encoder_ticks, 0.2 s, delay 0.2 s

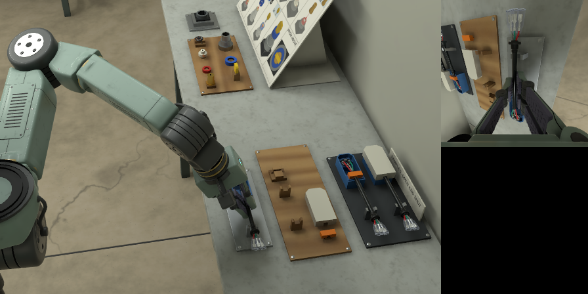R joints -86 104 78 136 95 75 34, 647 97 42, 45 6 -89, -89 1 -45, 7. Torso joints 553. Camera 456 -633 909, 14 71 -69, 98 -19 0
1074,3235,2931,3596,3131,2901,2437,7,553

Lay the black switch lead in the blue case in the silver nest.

1076,3232,2940,3600,3141,2898,2431,0,553
